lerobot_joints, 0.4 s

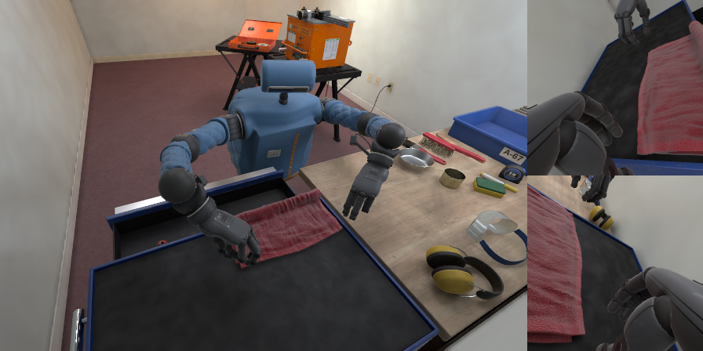R joints 127 45 -95 40 123 -78 -58, 710 -425 180, 18 -1 -98, 61 79 11, 41, tips 17 18 123, 26 75 125, 6 75 124, -13 40 66. L joints 117 -2 -70 41 93 -71 -12, 699 -74 184, 4 -9 -99, -55 83 -10, 40, tips 17 -18 124, 26 -75 124, 6 -75 124, -13 -40 67. Torso joints 185. Camera 1043 -533 715, -69 34 -64, 42 91 3
{"right_j1.pos": 126.7, "right_j2.pos": 45.1, "right_j3.pos": -94.7, "right_j4.pos": 40.0, "right_j5.pos": 123.1, "right_j6.pos": -78.5, "right_j7.pos": -58.0, "right_grip.pos": 42, "right_thumb_x.pos": 16.9, "right_thumb_y.pos": 18.2, "right_thumb_z.pos": 123.4, "right_index_x.pos": 26.1, "right_index_y.pos": 75.2, "right_index_z.pos": 124.6, "right_middle_x.pos": 5.6, "right_middle_y.pos": 75.2, "right_middle_z.pos": 124.3, "right_ring_x.pos": -13.1, "right_ring_y.pos": 40.5, "right_ring_z.pos": 66.3, "left_j1.pos": 117.3, "left_j2.pos": -2.1, "left_j3.pos": -69.6, "left_j4.pos": 40.8, "left_j5.pos": 93.1, "left_j6.pos": -70.8, "left_j7.pos": -11.8, "left_grip.pos": 42, "left_thumb_x.pos": 17.0, "left_thumb_y.pos": -18.4, "left_thumb_z.pos": 123.7, "left_index_x.pos": 26.1, "left_index_y.pos": -75.1, "left_index_z.pos": 124.2, "left_middle_x.pos": 5.6, "left_middle_y.pos": -74.9, "left_middle_z.pos": 124.5, "left_ring_x.pos": -13.1, "left_ring_y.pos": -40.0, "left_ring_z.pos": 66.6, "t1.pos": 185.3}

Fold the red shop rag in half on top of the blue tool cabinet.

{"right_j1.pos": 135.4, "right_j2.pos": 55.7, "right_j3.pos": -103.4, "right_j4.pos": 65.8, "right_j5.pos": 113.9, "right_j6.pos": -66.8, "right_j7.pos": -37.4, "right_grip.pos": 52, "right_thumb_x.pos": 17.0, "right_thumb_y.pos": 13.2, "right_thumb_z.pos": 123.4, "right_index_x.pos": 26.1, "right_index_y.pos": 80.2, "right_index_z.pos": 124.6, "right_middle_x.pos": 5.6, "right_middle_y.pos": 80.2, "right_middle_z.pos": 124.3, "right_ring_x.pos": -13.4, "right_ring_y.pos": 40.4, "right_ring_z.pos": 66.4, "left_j1.pos": 117.2, "left_j2.pos": 1.3, "left_j3.pos": -70.6, "left_j4.pos": 50.4, "left_j5.pos": 91.3, "left_j6.pos": -70.7, "left_j7.pos": 5.3, "left_grip.pos": 52, "left_thumb_x.pos": 17.0, "left_thumb_y.pos": -13.4, "left_thumb_z.pos": 123.7, "left_index_x.pos": 26.1, "left_index_y.pos": -80.1, "left_index_z.pos": 125.2, "left_middle_x.pos": 5.6, "left_middle_y.pos": -79.9, "left_middle_z.pos": 124.5, "left_ring_x.pos": -13.5, "left_ring_y.pos": -40.2, "left_ring_z.pos": 65.9, "t1.pos": 184.6}
